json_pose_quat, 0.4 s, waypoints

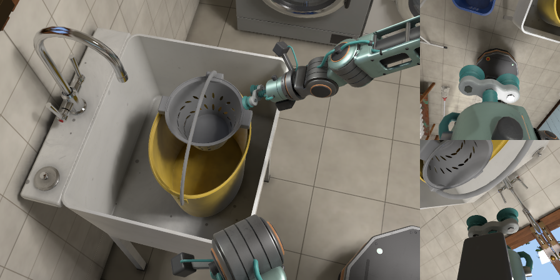R 648 -222 1015, 81 7 -59, 18 92 35, 40. L 544 227 1238, 0 0 -100, 0 -100 0, 40. Camera 507 353 1989, 19 -41 -89, -96 -26 -8
{"right": {"position": [0.648, -0.222, 1.015], "rotation": [0.438, 0.160, 0.877, 0.120], "gripper": 0.040}, "left": {"position": [0.544, 0.227, 1.238], "rotation": [0.000, -1.000, 0.000, 0.000], "gripper": 0.040}}

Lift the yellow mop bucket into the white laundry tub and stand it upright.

{"done": true}
